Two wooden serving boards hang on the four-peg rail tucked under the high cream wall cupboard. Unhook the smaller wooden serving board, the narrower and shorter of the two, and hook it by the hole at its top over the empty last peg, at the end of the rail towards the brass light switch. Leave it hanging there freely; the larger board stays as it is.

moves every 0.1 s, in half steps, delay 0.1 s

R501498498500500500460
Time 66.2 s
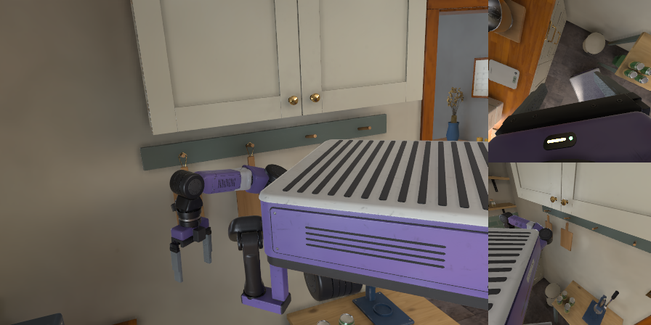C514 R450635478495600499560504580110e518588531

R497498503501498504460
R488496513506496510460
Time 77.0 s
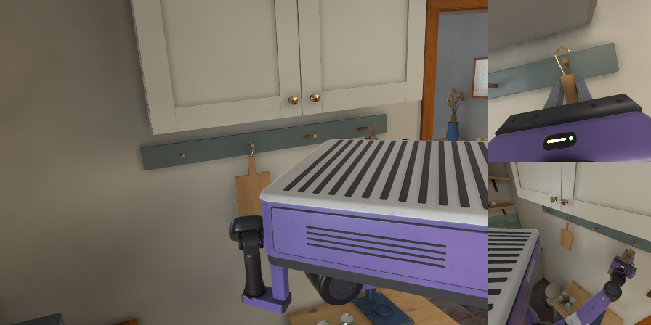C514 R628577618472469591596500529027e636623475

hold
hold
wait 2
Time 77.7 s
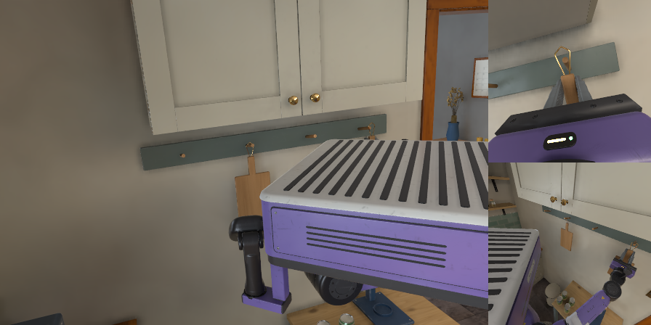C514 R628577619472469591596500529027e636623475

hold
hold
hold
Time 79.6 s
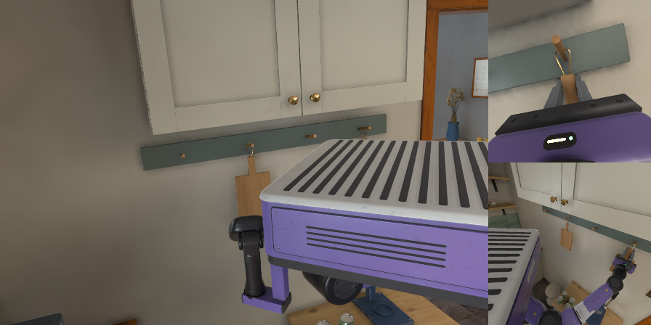C514 R624582633472469591596500529027e631626489

hold
hold
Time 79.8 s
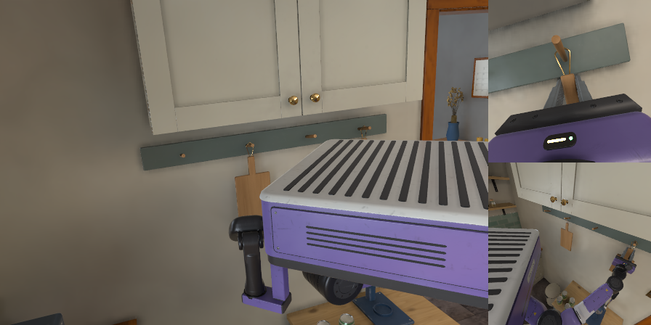C514 R624582632472469591596500529037e631626489

hold
hold
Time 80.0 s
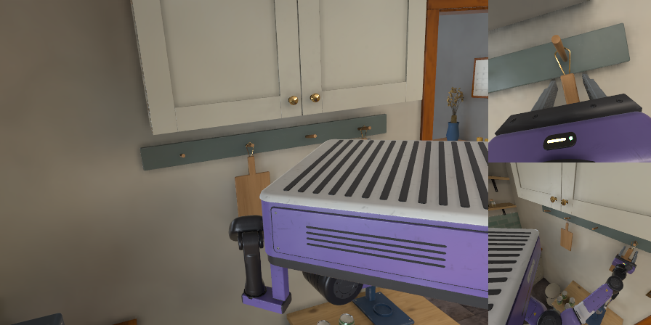C514 R624582632472469591596500529059e631626489

R501496490
R504496478
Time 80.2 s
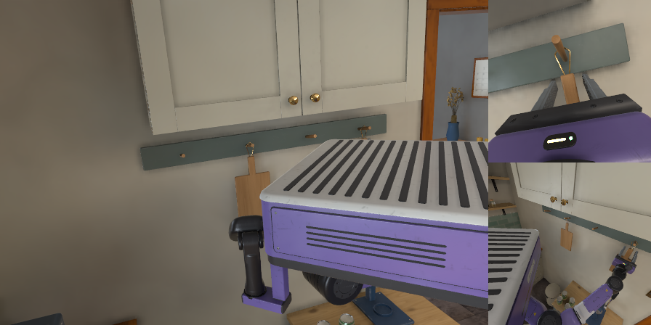C514 R624582632472469591596500529059e631626489

R508498463
R511498451
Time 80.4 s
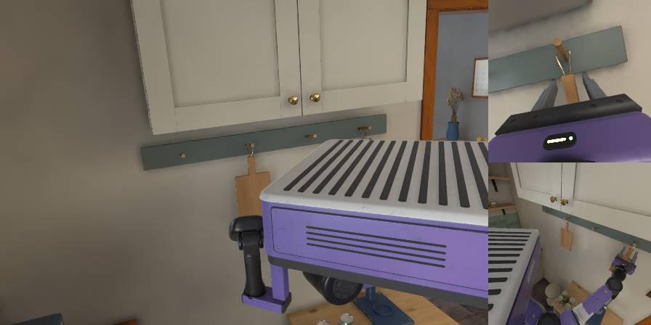C514 R625582629472469591596500529059e632626487

R517494438e523496438
R520490427
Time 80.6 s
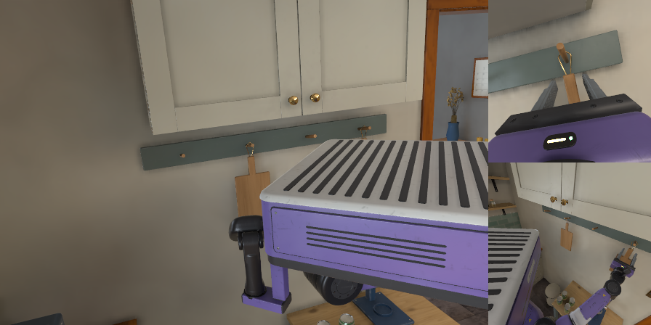C514 R627582624472469591596500529059e634627482

R521486423
R520488427
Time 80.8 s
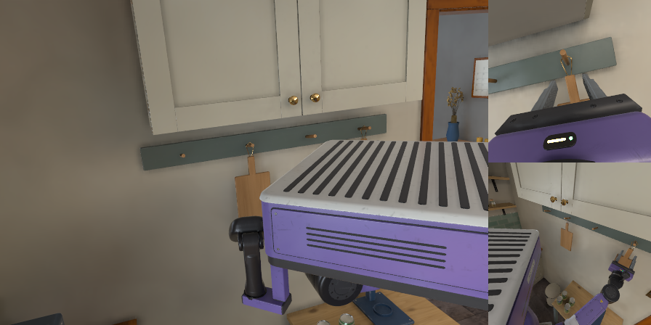C514 R630581615473469591596500529059e637626474

R516490440
R509492459
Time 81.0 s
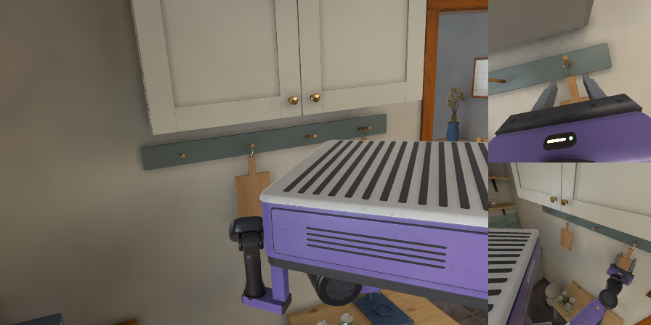C514 R632581608473469591596500529059e639626466

R504494478
R501496490
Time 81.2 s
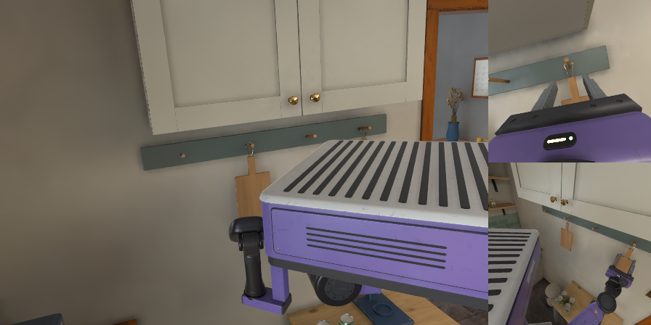C514 R633580604473469591596500529059e640625461

hold
hold
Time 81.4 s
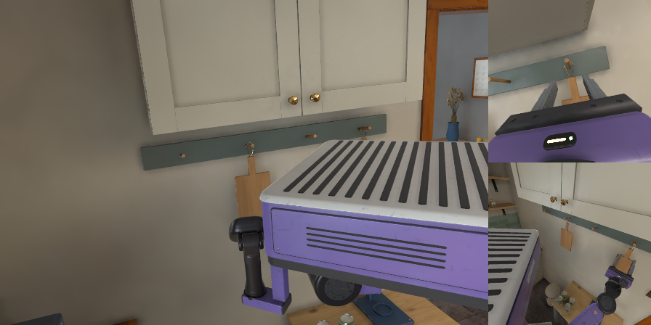C514 R633580603472469591596500529059e640625460

hold
hold
R500498500
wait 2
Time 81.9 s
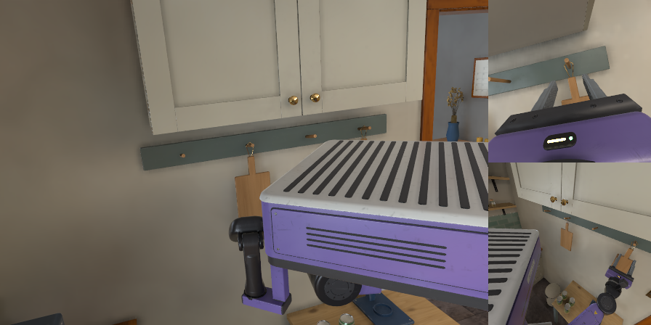C514 R633580604472469591596500529059e640625461

hold
hold
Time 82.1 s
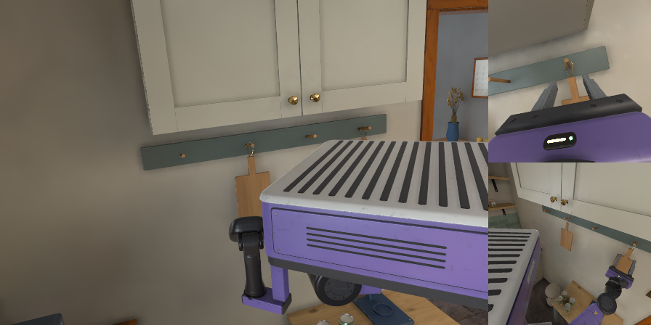C514 R633580604472469591596500529059e640626461

hold
hold
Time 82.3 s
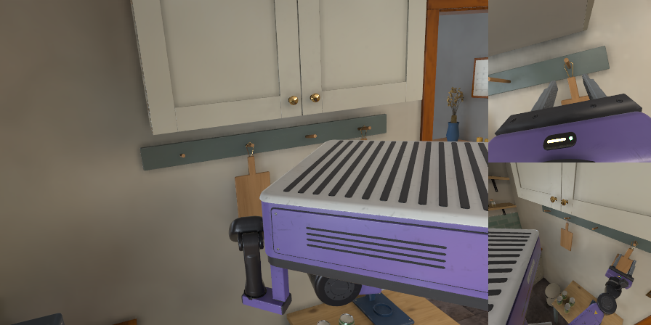C514 R633580604472469591596500529059e640626461

hold
hold
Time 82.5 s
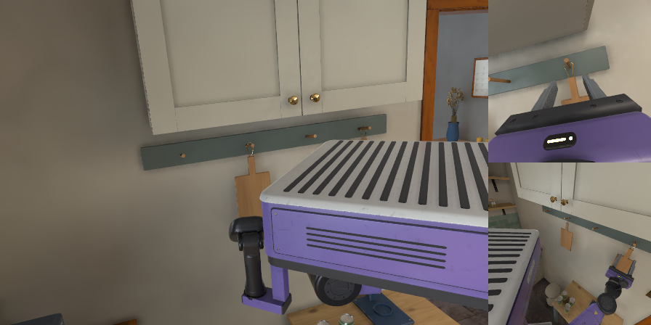C514 R633580604472469591596500529059e640626461

hold
hold
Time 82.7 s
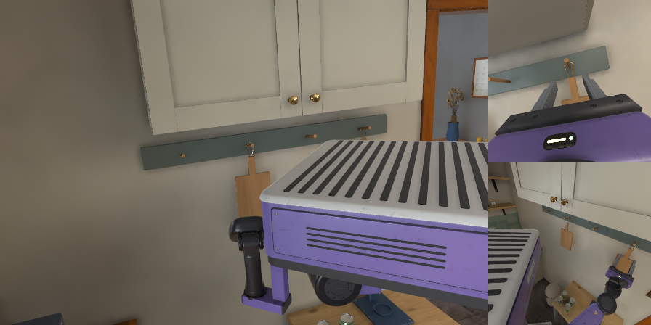C514 R633580604472469591596500529059e640626461

done
